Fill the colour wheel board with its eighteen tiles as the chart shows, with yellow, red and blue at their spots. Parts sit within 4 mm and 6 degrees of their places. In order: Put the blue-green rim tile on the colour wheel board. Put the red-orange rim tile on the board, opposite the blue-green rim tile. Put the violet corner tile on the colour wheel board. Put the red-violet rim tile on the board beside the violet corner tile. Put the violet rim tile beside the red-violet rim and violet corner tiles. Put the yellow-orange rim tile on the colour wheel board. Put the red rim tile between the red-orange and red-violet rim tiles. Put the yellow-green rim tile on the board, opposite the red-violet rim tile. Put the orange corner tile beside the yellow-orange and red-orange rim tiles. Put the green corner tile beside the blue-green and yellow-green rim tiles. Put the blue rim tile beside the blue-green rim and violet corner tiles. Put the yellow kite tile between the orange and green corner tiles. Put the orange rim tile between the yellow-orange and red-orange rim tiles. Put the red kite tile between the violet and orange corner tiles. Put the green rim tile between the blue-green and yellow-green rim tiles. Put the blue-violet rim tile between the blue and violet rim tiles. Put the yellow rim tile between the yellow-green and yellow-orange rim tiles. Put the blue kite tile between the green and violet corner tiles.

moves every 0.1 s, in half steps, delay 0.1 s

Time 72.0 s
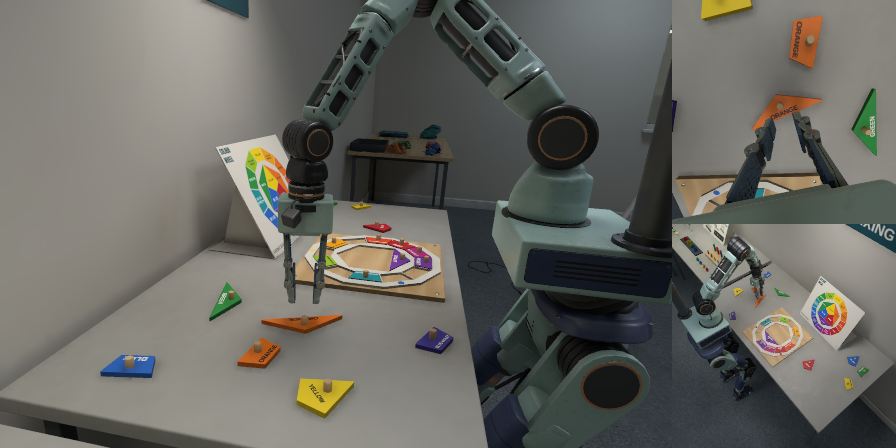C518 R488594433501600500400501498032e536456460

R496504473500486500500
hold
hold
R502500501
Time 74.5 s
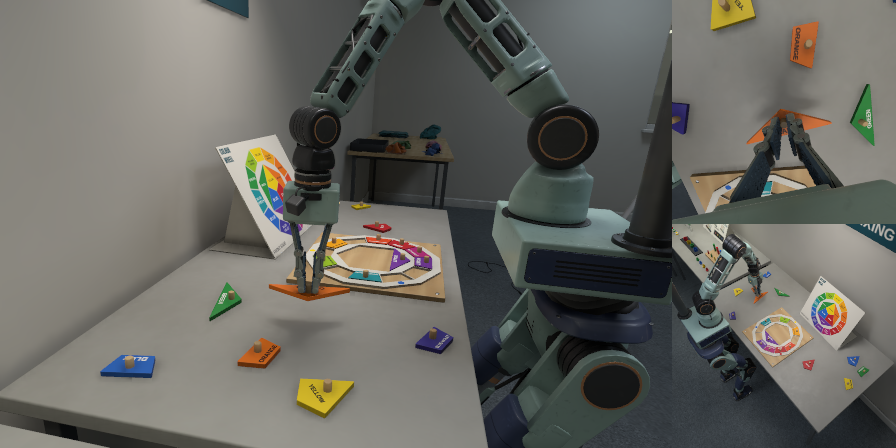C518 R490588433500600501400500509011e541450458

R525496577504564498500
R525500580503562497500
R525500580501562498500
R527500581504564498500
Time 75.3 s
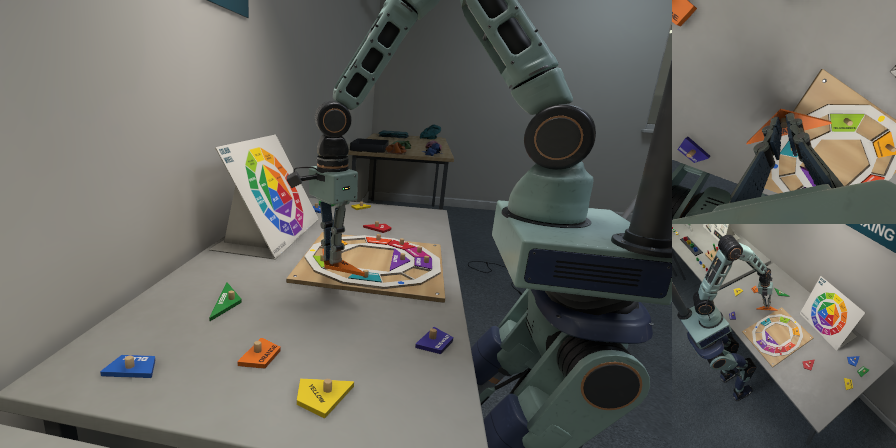C518 R502587466505600503450500586011e550445463

R527500581501562496500
R525500580501562496500
R525500580500562497500
R527502581501564498500
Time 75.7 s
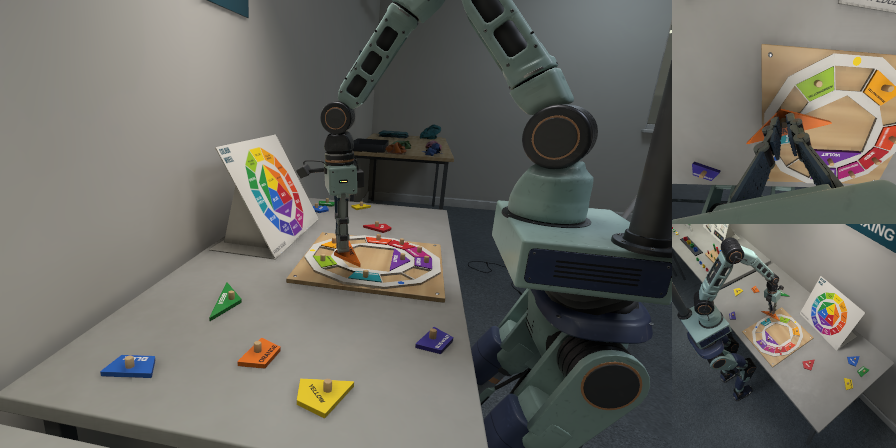C518 R507587484509600500495500600011e552446468

R527504581501562498500
R527506578500562497500
R527508578500562497500
R527510581500562497500e508522545
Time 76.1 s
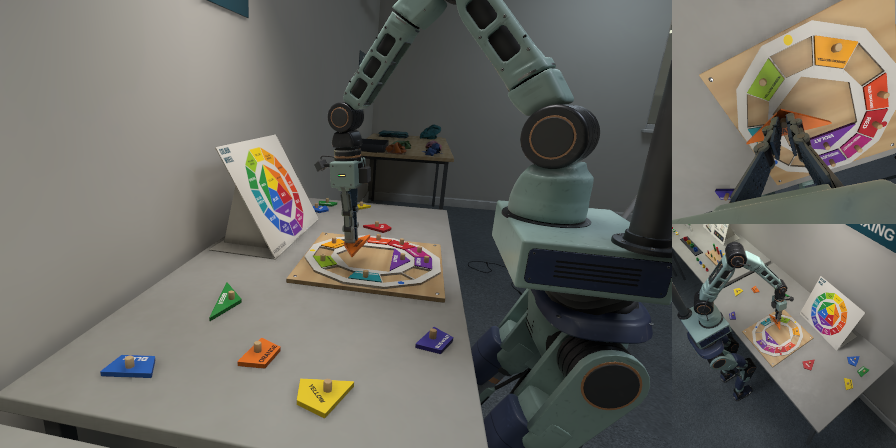C518 R513587501510599495541500591011e553449475

R527510581498562499500e509524546
R526510575498564499500
R522510564498560499500
R518510554498554499500
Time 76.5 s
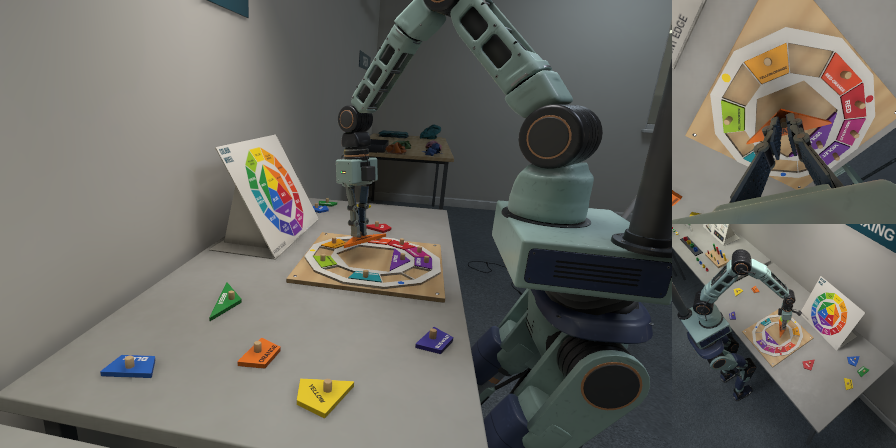C518 R519590519508599489579500561011e554454484

R515508545500544500500
R512506530500530500500
R506504515500516500500
R502502507
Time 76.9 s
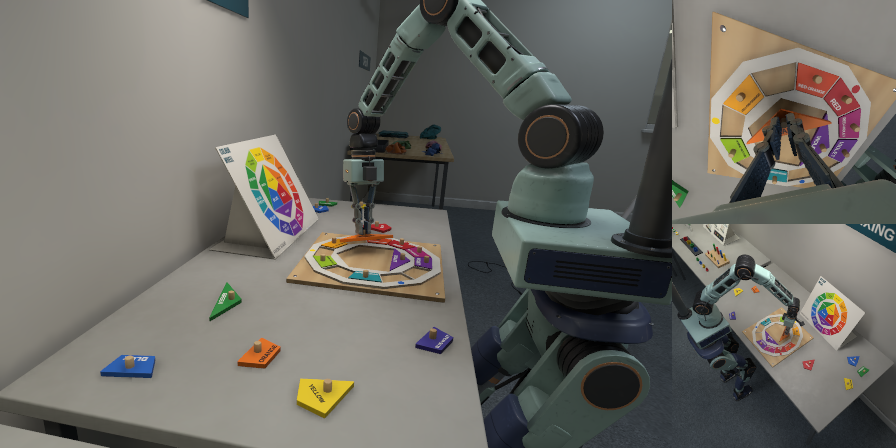C518 R522591528505599486594500534011e555457490

R500500503
R500500500500500500500
hold
R500502500
R499516502
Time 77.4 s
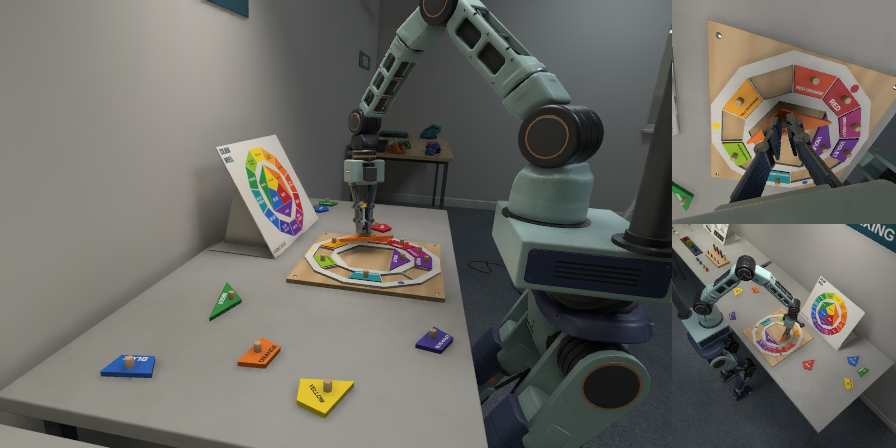C518 R523592529504599486596500529011e555458490

R499528502
R499530502
R500524500
R499516502
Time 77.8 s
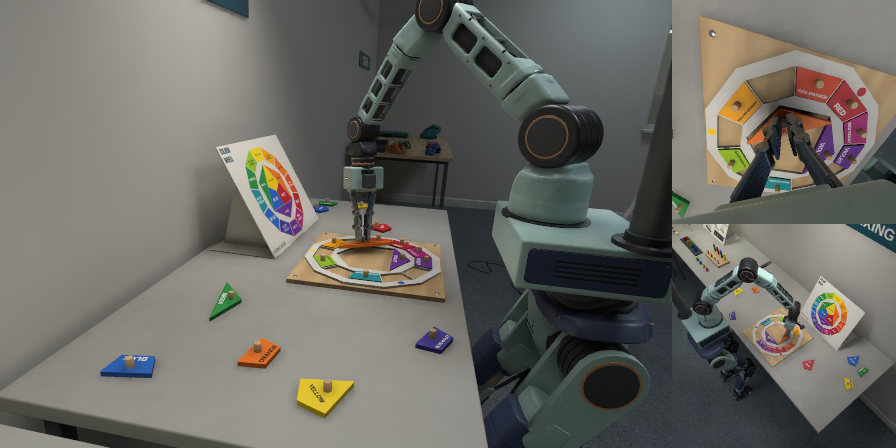C518 R522596529504599486596500529011e553461492

R499510502
R499506504503500500500
R498502506
R499502502510500503500
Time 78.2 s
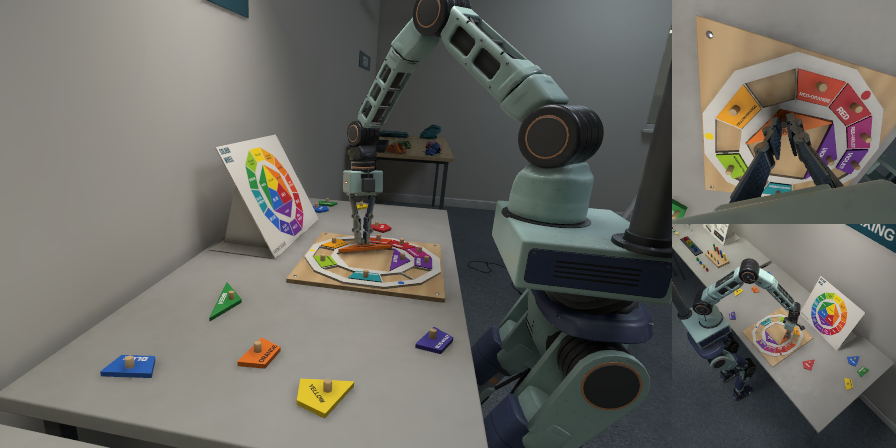C518 R522599530504599487596500529011e553462493

R501504498516500505500
R501504498519500505500
R500504497515500504520
R501502498
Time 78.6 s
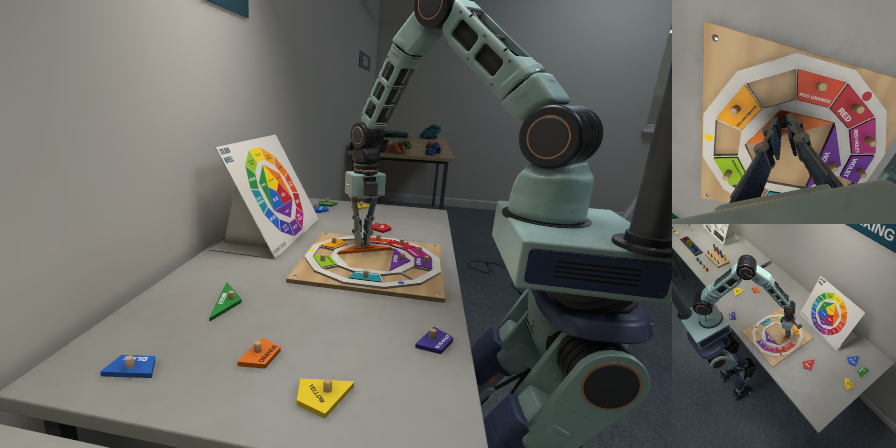C518 R522600529501600498596500529012e552459489

R501498498
R500496500500500500500
hold
hold
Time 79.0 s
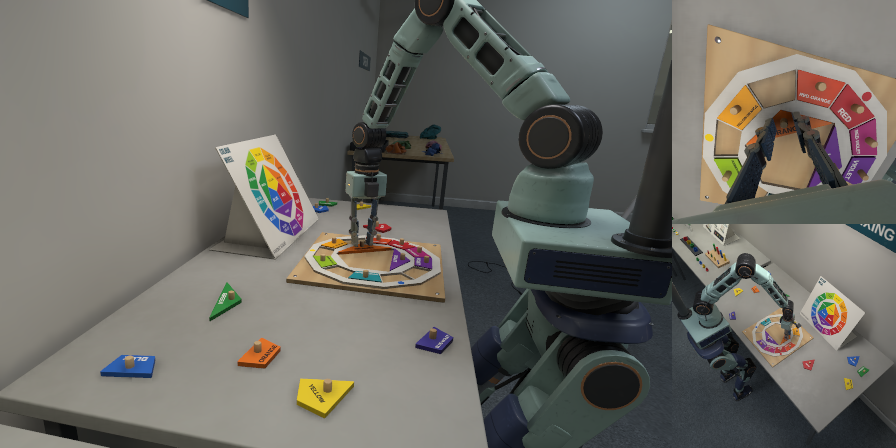C518 R522600529500600500596500529032e552458487

hold
R498480499
R497462495500498500500
R484456482500488500500
R468464466500476500500
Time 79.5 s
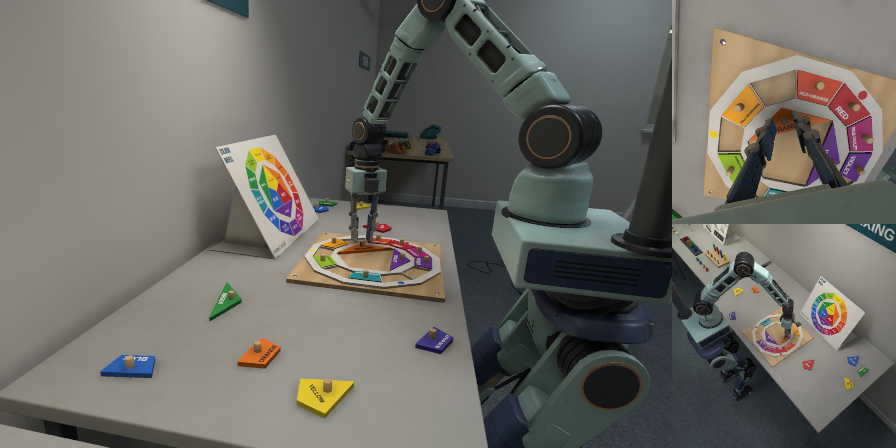C518 R522596529500600500595500530032e553455485

R448474447500468500500
R434486432500464500500
R417494418500460500500
R412498411498460499500
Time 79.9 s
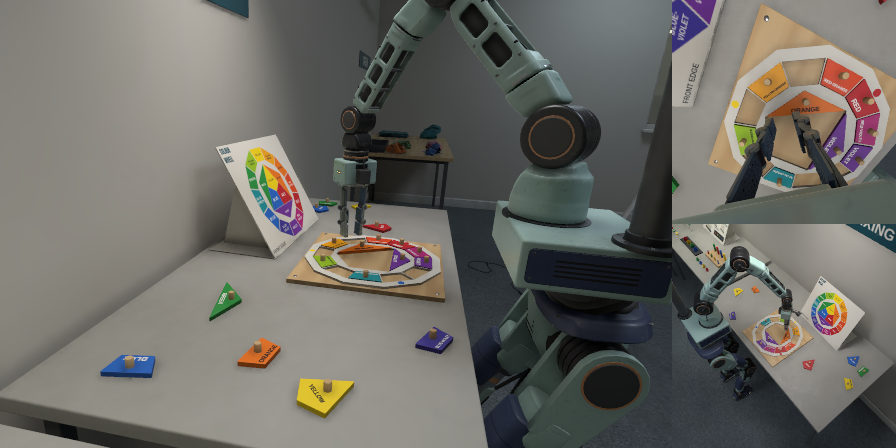C518 R512590518499600501587500550032e552451478

R409500409498460499500
R409500409500460500500
R407500405500460500500
R409500406500460500500
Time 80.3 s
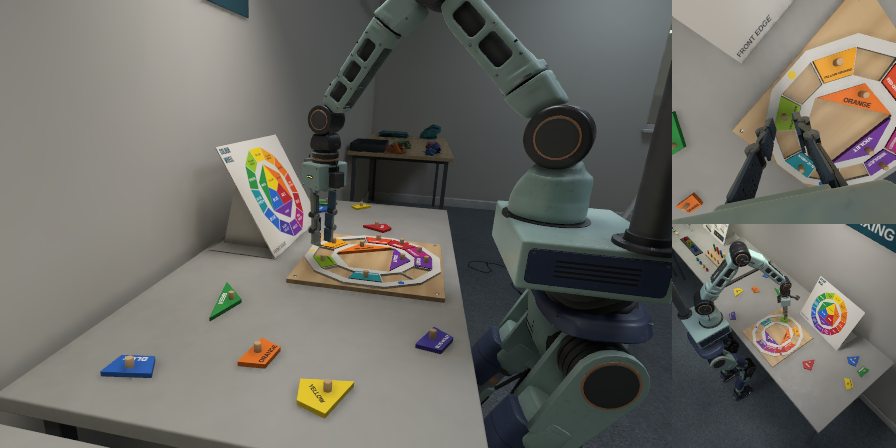C518 R492589499500600500568500574032e543453470

R408500407499462502500
R408502407499462502500
R409508409500460500500
R411514410500460500500
